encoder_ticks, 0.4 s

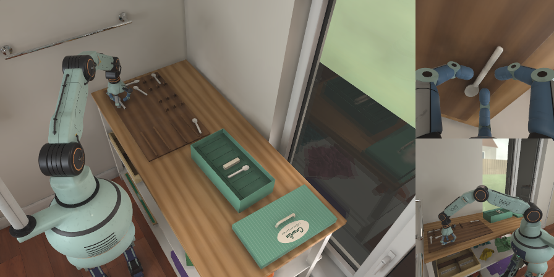R joints 34 58 65 5 51 -130, 509 -366 21, 0 0 -100, -5 100 0, 37, tips 0 -28 133, 22 13 133, -22 13 132. Torso joints 281. Base. Camera -956 -32 1274, 58 -35 -73, -52 -85 0
2439,2703,2786,2109,2633,566,37,0,-28,133,22,13,133,-22,13,132,281,0,0,2048

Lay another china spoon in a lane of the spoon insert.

2438,2712,2784,2110,2625,566,23,0,-21,133,15,8,133,-16,10,132,281,0,0,2048
